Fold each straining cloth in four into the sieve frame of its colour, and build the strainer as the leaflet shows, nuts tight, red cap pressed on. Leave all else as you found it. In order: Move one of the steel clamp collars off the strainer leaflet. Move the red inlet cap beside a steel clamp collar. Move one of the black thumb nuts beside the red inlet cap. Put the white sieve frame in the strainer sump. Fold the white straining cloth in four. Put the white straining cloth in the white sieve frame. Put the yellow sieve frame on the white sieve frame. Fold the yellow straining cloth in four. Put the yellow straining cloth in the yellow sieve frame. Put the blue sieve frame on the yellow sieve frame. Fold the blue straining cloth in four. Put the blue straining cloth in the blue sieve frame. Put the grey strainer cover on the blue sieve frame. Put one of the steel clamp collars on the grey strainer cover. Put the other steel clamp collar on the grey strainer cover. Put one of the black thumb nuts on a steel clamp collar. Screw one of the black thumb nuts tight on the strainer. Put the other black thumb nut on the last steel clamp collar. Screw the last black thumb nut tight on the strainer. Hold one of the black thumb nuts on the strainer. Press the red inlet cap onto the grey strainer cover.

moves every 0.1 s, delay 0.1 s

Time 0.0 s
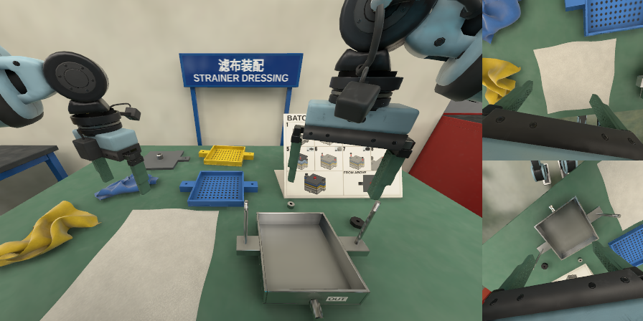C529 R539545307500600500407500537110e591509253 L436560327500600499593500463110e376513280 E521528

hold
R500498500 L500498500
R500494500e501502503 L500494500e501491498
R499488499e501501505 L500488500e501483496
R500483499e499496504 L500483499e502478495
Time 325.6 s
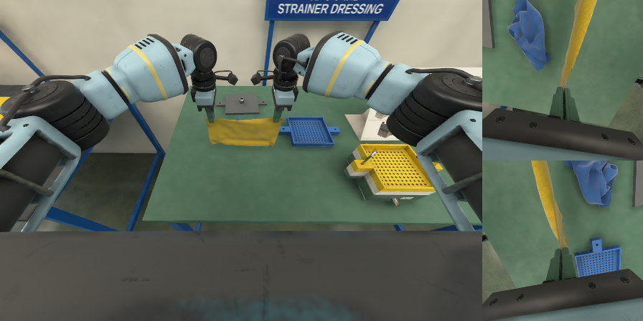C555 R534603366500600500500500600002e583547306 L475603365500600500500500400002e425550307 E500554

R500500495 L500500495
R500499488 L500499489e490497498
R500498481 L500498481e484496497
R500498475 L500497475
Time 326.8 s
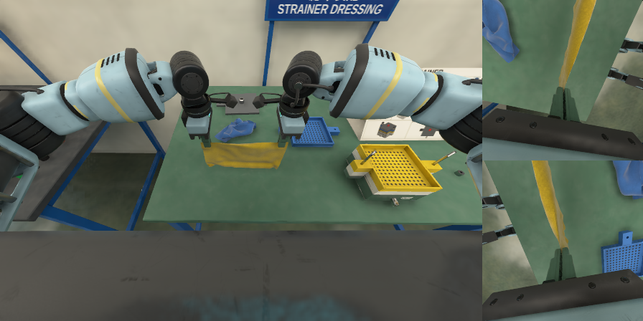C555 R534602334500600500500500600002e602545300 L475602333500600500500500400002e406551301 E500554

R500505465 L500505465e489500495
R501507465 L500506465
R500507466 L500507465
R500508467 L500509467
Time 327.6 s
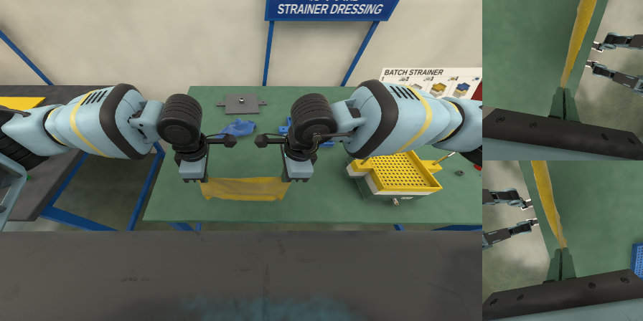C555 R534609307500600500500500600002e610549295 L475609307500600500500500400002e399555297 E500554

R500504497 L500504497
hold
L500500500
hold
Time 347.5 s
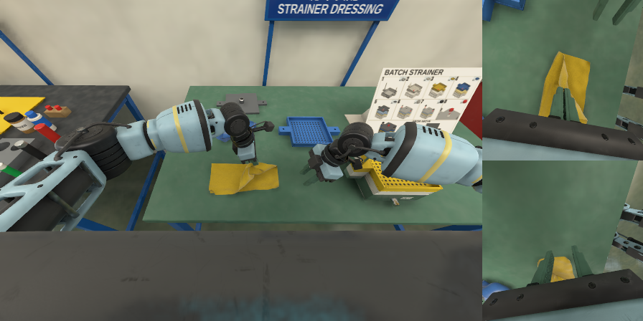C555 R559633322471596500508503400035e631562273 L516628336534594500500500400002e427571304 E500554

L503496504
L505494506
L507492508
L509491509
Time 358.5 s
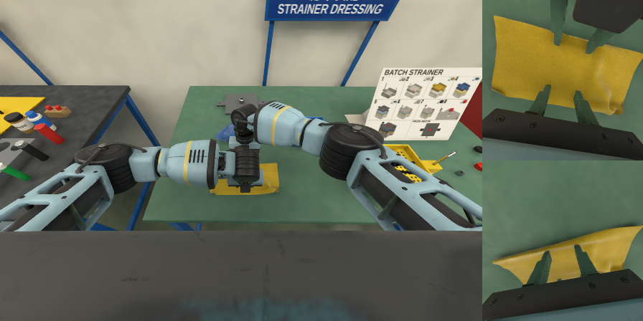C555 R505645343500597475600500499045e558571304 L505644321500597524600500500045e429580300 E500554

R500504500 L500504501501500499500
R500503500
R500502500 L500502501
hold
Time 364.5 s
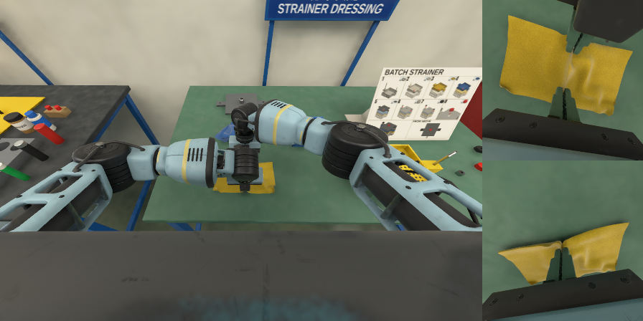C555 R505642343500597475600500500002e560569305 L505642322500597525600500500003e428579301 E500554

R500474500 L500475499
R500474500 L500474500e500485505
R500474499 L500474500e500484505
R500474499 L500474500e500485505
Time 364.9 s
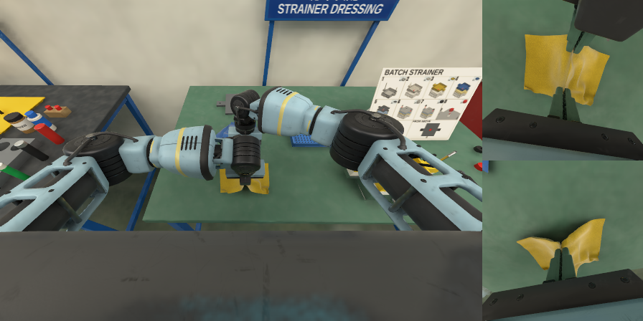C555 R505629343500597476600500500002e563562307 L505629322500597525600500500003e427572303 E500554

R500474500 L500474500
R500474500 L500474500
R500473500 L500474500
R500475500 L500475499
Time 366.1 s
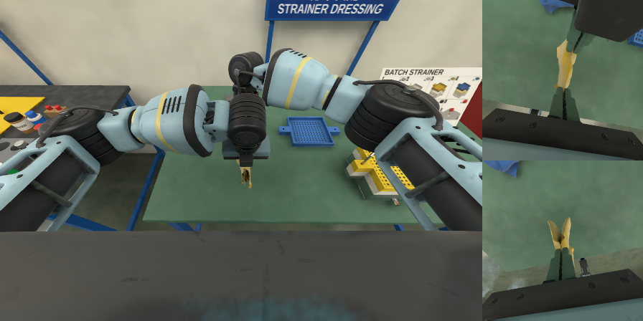C555 R505607343500597475600500500002e566552308 L505607322500597525600500500003e428562306 E500554

hold
hold
hold
hold
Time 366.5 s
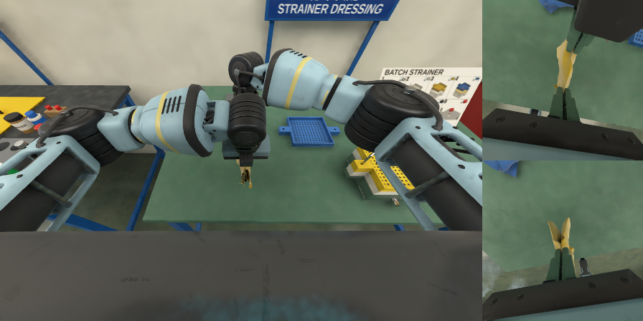C555 R505607343500597475600500500002e566552308 L505607322500597525600500500003e428562306 E500554

hold
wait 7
R501497500500502500500 L500498501500502500500
R502494500500505500500 L499494502500505500500
R503491500500507500500 L497490503500508500500
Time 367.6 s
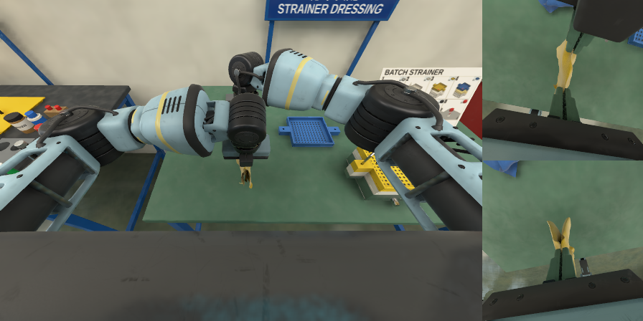C555 R506606343499597475600500498002e566551308 L505606322501597525600500498003e427561306 E500554

R503488500500510500500 L496488503500510500500
R503485500500512500500 L496486504500512500500
R504483500499513500500 L496483504500513500500e490487500
R505483500499514500500 L496482504500514500500e490486500
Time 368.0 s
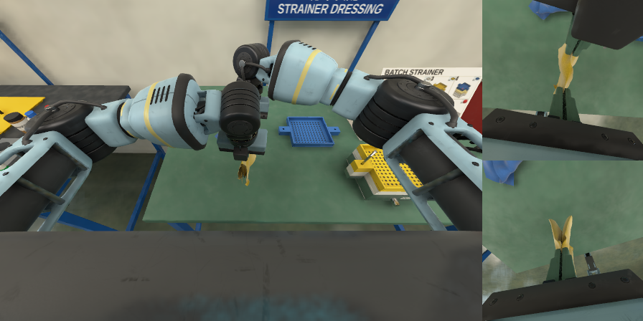C555 R507600343495597476598500482002e570549308 L503601324505597525598500482003e424557306 E500554

R505483501500514500500 L495483505500514500500
R504483501500514500500 L495483505500514500500
R504482501500514500500 L495482504500514500500
R505483500500514500500 L495483504500514500500
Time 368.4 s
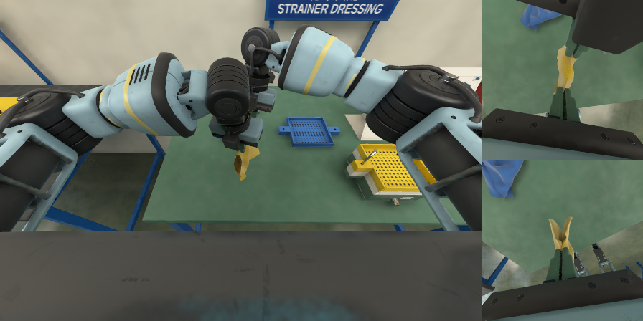C555 R509593343490597477592500461002e575545308 L501593325510597523592500461003e419552306 E500554

R505483500500514500500 L496483505500514500500
R504483501500514500500 L496483505500514500500
R504483501500514500500 L496483505500514500500
R504484501500514500500 L496484507500514500500
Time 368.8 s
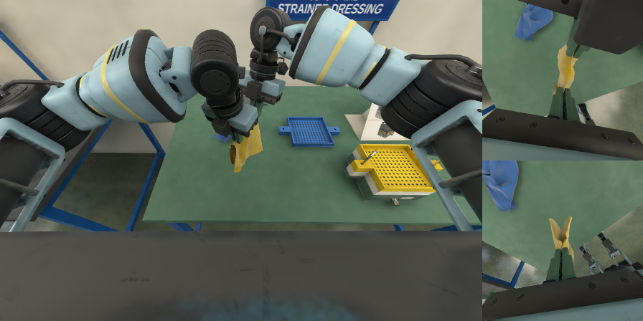C555 R511586343486597480583500445002e578542307 L499586327514597520583499445003e417550305 E500554

R504485501500514500500 L496485508500514500500
R503485502499515500500 L497485509500514500500
R502485503499514500500 L497485510501514500500
R502486503500514500500 L498486511501514500500
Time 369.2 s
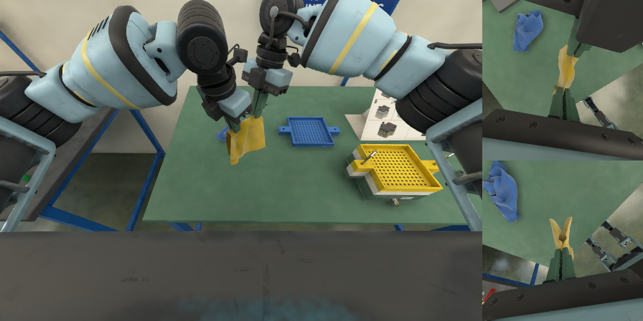C555 R512578344482597483567500426002e582538306 L498579331519597516568499426003e415546305 E500554

R503486502500514500500 L498486511500514500500
R503486502500514501500 L498486511500514501500
R502486503500514501500 L498486511500514501500
R502486503500514500500 L497486512500514500500
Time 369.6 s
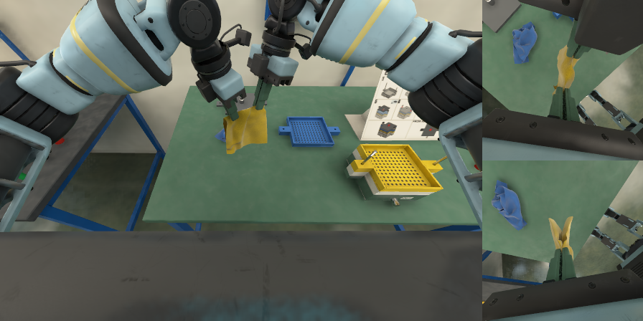C555 R513572345478597488550500414002e585535305 L497572336522597512550500414003e416544305 E500554

R502486503500514500500 L497486512501514500500e502491500
R502486503500514500500 L498486511501514500500e504490500
R503486502500514500500 L498487510500514500500
R503488502500512500500 L498488509500512500500
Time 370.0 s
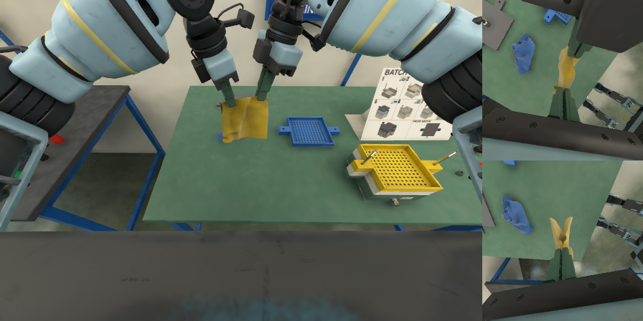C555 R514567346476597492533500406002e586532304 L496567341524597508533500406003e418541305 E500554

R502492502500510500500 L498491508500510500500
R501494502500507500500 L499493506500507500500
R501495501500504500500 L499496504500504500500
hold
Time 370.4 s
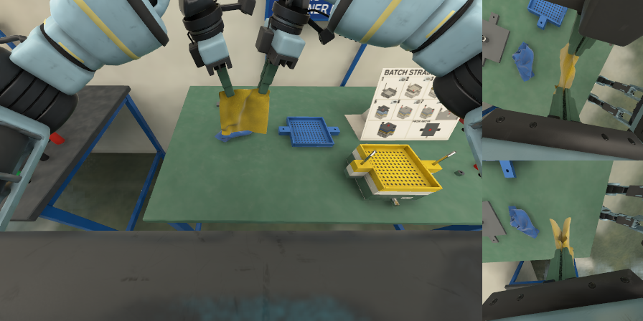C555 R515563347475597496518500402002e587530303 L495563344525597504518499402003e420539306 E500554

R500499500
hold
hold
hold
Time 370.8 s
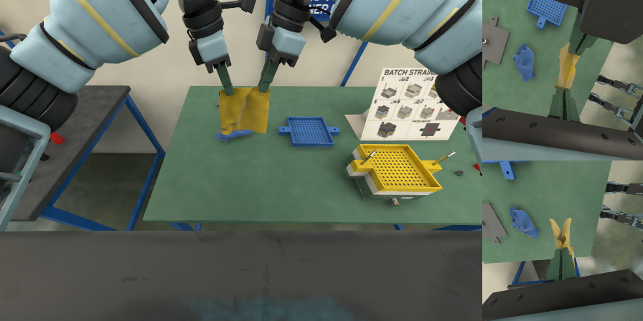C555 R515562347475597496517500401002e587530303 L495563345525597504517500401003e420539306 E500554

hold
B500498500
B501495499
B501491498
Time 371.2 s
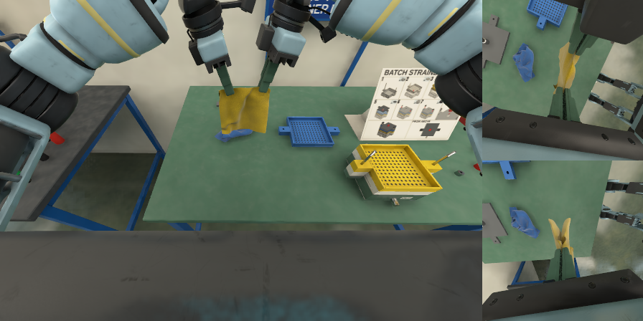C555 R515562347475597496517500402002e588530304 L495563345525597504517500401003e421539306 E500554

B501488497
B502485496
B502482496
B503479495
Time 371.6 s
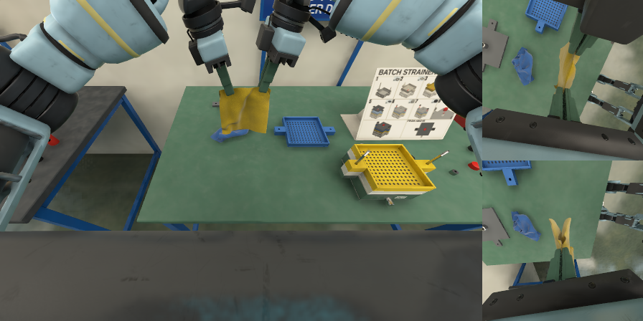C555 R515562347475597496517500402002e587530304 L495563345525597504517500401003e420539306 E500554

B503476494
B503474494
B503471494
B503469493
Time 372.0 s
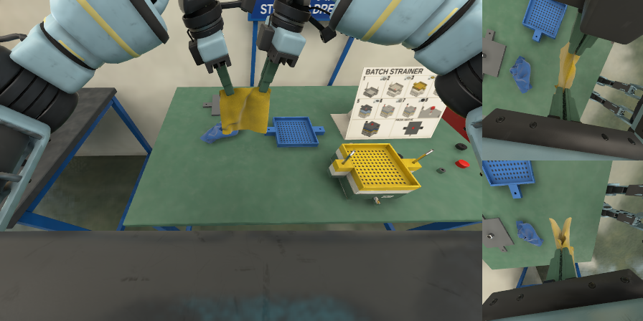C555 R515562347475597496517500402002e589530303 L495563345525597504517500401003e422539306 E500554

B504467492
B504466492
B504464492
B504463491
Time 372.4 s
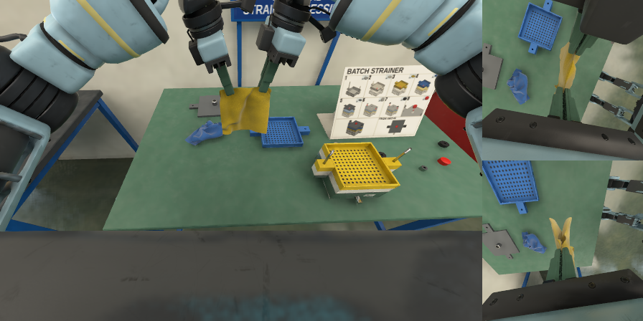C555 R515562347475597496517500402002e589530303 L495563345525597504517500401003e422539306 E500554

B505462491
B505462491
B504461491
B504461491
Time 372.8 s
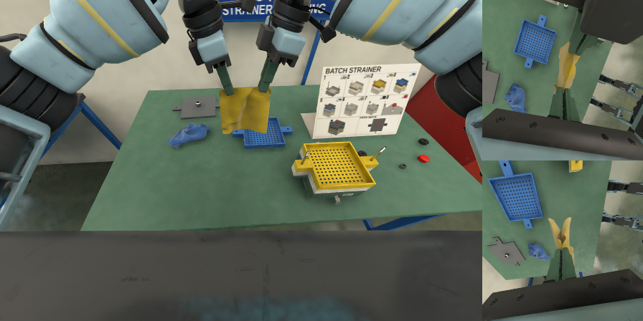C555 R515562347475597496517500402002e589530303 L495563345525597504517500401003e423539306 E500554

B504461491
B504461491
B505462491
B505463491
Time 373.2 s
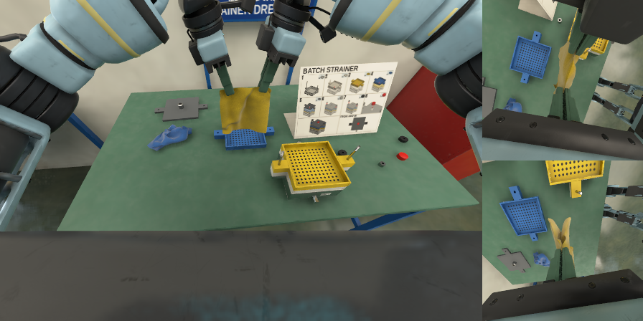C555 R515562347475597496517500402002e587530303 L495563345525597504517500401003e420539306 E500554

B504465491
B504466492
B504468493
B503470493
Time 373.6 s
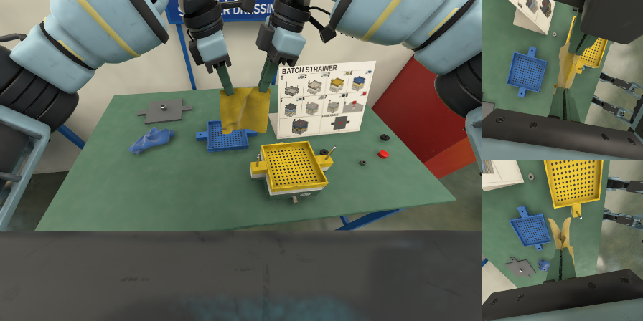C555 R515562347475597496517500402002e587530303 L495563345525597504517500401003e420539306 E500554

B503472493
B503474494
B503477495
B502480495
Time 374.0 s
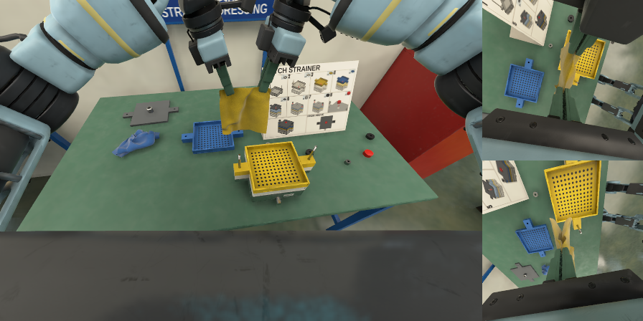C555 R515562347475597496517500402002e588530303 L495563345525597504517500401003e421539306 E500554

B502483496
B502485497
B501489498
B501492498
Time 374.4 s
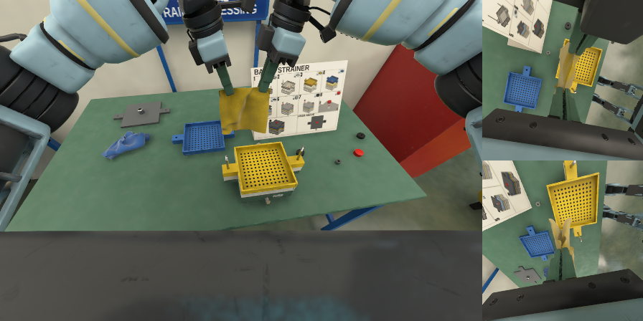C555 R515562347475597496517500402002e587530303 L495563345525597504517500401003e420539306 E500554

B501495499
hold
hold
hold
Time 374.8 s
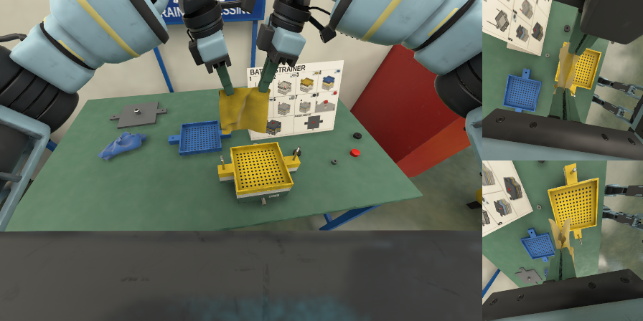C555 R515562347475597496517500402002e587530303 L495563345525597504517500401003e420539306 E500554

hold
hold
R502502505 L502502505
R503504511 L503505511
